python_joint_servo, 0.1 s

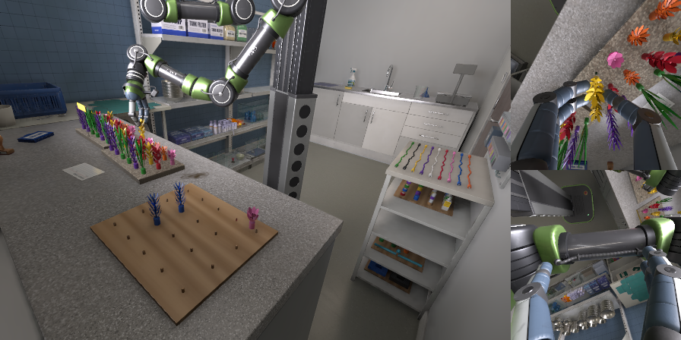R joints 0 79 129 0 111 0, 258 -223 1550, 0 0 -100, 100 0 0, 126, tips 0 -75 146, 12 74 147, -12 74 147. L joints -32 28 84 -41 -110 -101, 572 -16 1045, -1 -4 -100, 47 88 -4, 18, tips 0 18 144, 12 -16 147, -12 -16 146. Torso joints 745. Base. Camera 558 1020 1324, -40 -80 -45, -91 41 6
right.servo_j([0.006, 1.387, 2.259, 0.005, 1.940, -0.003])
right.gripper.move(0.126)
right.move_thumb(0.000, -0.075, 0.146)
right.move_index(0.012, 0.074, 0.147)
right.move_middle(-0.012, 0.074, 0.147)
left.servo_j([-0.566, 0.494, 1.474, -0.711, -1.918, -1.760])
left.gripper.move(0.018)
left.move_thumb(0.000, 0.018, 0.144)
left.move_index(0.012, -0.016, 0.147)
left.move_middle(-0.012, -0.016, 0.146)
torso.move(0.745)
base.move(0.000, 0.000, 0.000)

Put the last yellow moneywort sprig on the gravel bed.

right.servo_j([0.006, 1.386, 2.258, 0.005, 1.941, -0.003])
left.servo_j([-0.565, 0.493, 1.468, -0.708, -1.910, -1.755])
left.gripper.move(0.003)
left.move_thumb(0.000, 0.013, 0.143)
left.move_index(0.012, -0.012, 0.145)
left.move_middle(-0.012, -0.011, 0.144)
